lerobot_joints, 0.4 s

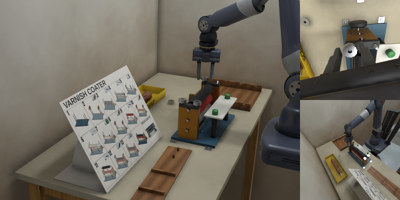R joints 17 26 92 0 62 -120, 459 -123 164, 1 0 -100, -98 -21 -1, 40. Torso joints 475. Base. Camera 14 1480 705, 37 -85 -37, -92 -40 2
{"j1.pos": 17.3, "j2.pos": 25.6, "j3.pos": 91.8, "j4.pos": 0.4, "j5.pos": 62.0, "j6.pos": -119.7, "grip.pos": 36, "t1.pos": 475.4, "forward.pos": 0.0, "left.pos": 0.0, "turn_left.pos": 0.0}

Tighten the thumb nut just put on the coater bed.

{"j1.pos": 17.3, "j2.pos": 25.6, "j3.pos": 91.8, "j4.pos": 0.3, "j5.pos": 62.0, "j6.pos": -143.9, "grip.pos": 0, "t1.pos": 475.4, "forward.pos": -0.1, "left.pos": 0.1, "turn_left.pos": 0.0}
